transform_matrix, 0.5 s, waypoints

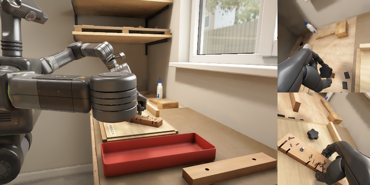R 458 -60 77, 0 0 -100, 77 64 0, 43, tips 15 17 125, 24 74 126, 6 75 126, -10 40 66, -21 39 60. L 472 191 172, 0 0 -100, -82 -57 0, 22, tips 17 -21 124, 15 -71 125, 7 -45 63, -10 -43 56, -22 -41 51. Base. Camera 203 -804 332, 35 92 -18, 94 -35 0
right matrix: -0.636 0.772 -0.002 0.458 0.772 0.636 0.001 -0.060 0.002 -0.001 -1.000 0.077; gripper: 0.043; thumb: 0.015 0.017 0.125; index: 0.024 0.074 0.126; middle: 0.006 0.075 0.126; ring: -0.010 0.040 0.066; little: -0.021 0.039 0.060
left matrix: 0.573 -0.819 0.002 0.472 -0.819 -0.573 0.002 0.191 0.000 -0.003 -1.000 0.172; gripper: 0.022; thumb: 0.017 -0.021 0.124; index: 0.015 -0.071 0.125; middle: 0.007 -0.045 0.063; ring: -0.010 -0.043 0.056; little: -0.022 -0.041 0.051
base: 0.000 0.000 0.000

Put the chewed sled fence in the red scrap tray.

right matrix: -0.636 0.772 -0.002 0.458 0.772 0.636 0.001 -0.060 0.002 -0.001 -1.000 0.082; gripper: 0.024; thumb: 0.018 0.053 0.113; index: 0.022 0.056 0.121; middle: 0.006 0.057 0.119; ring: -0.010 0.040 0.061; little: -0.020 0.039 0.055
left matrix: 0.573 -0.819 0.003 0.472 -0.819 -0.573 0.001 0.190 0.000 -0.003 -1.000 0.172; gripper: 0.007; thumb: 0.017 -0.035 0.121; index: 0.017 -0.059 0.122; little: -0.021 -0.040 0.052
